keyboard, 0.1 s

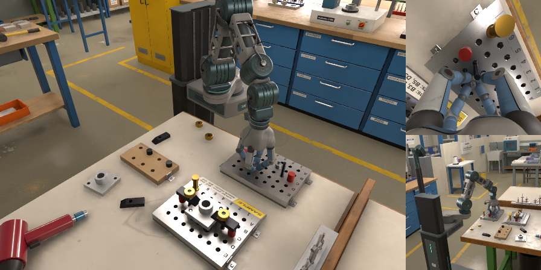R 174 657 716, 2 100 -2, 85 -2 -53, 17, tips 0 -18 155, 18 0 155, 0 17 155, -18 0 155. Base. Camera 703, 0 60 80, 100 0 0

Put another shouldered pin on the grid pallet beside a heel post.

> r1 z5 thumb 0 -2 0 index 2 0 0 middle 0 2 0 ring -2 0 0
